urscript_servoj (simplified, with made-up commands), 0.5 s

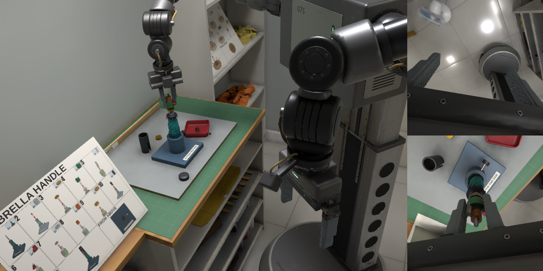R joints 107 47 -123 112 -67 3 -114, 476 -351 239, 0 0 -100, -100 8 0, 27. L joints -36 130 29 112 -65 24 140, 453 442 382, 0 0 -100, 0 -100 0, 110. Torso joints 841. Base. Camera 757 845 902, -26 -79 -56, -92 37 -10
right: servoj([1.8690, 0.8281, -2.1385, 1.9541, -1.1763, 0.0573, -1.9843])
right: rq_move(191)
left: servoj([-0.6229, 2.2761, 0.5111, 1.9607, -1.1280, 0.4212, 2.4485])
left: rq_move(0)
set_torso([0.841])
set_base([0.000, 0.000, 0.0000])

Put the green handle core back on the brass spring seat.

right: servoj([1.8495, 0.8258, -2.1409, 1.9451, -1.1646, 0.0435, -1.9900])
right: rq_move(214)
set_base([0.000, 0.000, -0.0001])
